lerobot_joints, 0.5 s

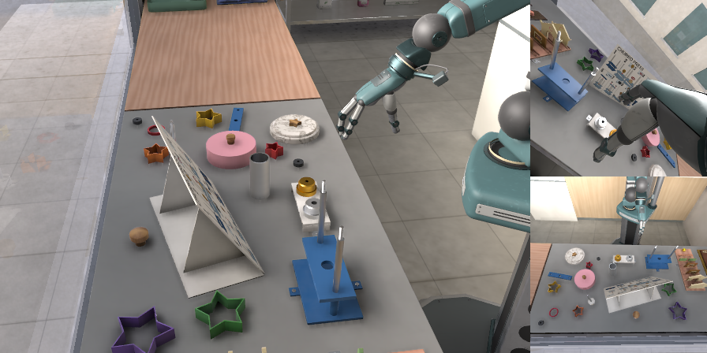R joints -35 -17 132 28 1, 365 235 284, 0 1 -100, 82 57 0, 96, tips 15 -12 123, 21 106 124, 4 106 125. Torso joints 590. Base. Camera 143 1256 873, 35 -74 -57, -91 -42 -1
{"j1.pos": -35.3, "j2.pos": -17.4, "j3.pos": 132.4, "j4.pos": 28.0, "j5.pos": 0.7, "grip.pos": 100, "thumb_x.pos": 15.0, "thumb_y.pos": -12.0, "thumb_z.pos": 123.1, "index_x.pos": 21.2, "index_y.pos": 105.6, "index_z.pos": 124.3, "middle_x.pos": 4.0, "middle_y.pos": 106.3, "middle_z.pos": 125.3, "t1.pos": 590.0, "forward.pos": 0.0, "left.pos": 0.0, "turn_left.pos": 0.0}

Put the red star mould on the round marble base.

{"j1.pos": -35.1, "j2.pos": -17.4, "j3.pos": 132.5, "j4.pos": 28.0, "j5.pos": 0.6, "grip.pos": 100, "thumb_x.pos": 15.0, "thumb_y.pos": -12.0, "thumb_z.pos": 123.1, "index_x.pos": 21.2, "index_y.pos": 105.6, "index_z.pos": 124.3, "middle_x.pos": 4.0, "middle_y.pos": 106.3, "middle_z.pos": 125.3, "t1.pos": 590.1, "forward.pos": 0.0, "left.pos": 0.0, "turn_left.pos": -10.2}
